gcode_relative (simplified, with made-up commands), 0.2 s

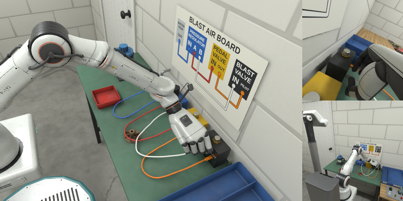R 772 -249 54, 25 -19 -95, 4 -98 21, 8, tips 24 46 155, 25 88 157, 9 62 105, -14 57 93, -31 55 84. Base. Camera 353 -635 796, 33 66 -67, 90 -44 1

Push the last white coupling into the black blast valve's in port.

G91 G1 X-10.2 Y-0.5 Z12.7 A4.4 B-3.3 C-1.0 S7.2
